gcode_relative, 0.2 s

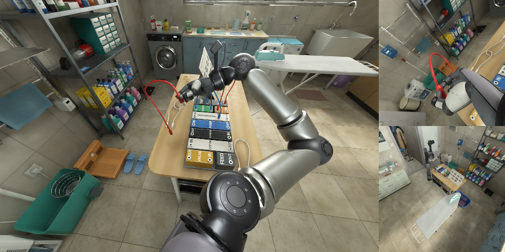R 315 -306 1137, 22 94 -25, 81 -32 -49, 2, tips 16 29 91, 15 49 92, 5 38 52, -9 36 47. Base. Head -54 48. Camera 96 -66 1371, 40 -54 -74, -81 -59 0

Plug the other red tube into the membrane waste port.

G91 G1 X0.0 Y0.0 Z0.0 A0.0 B0.0 C0.0 S0.0
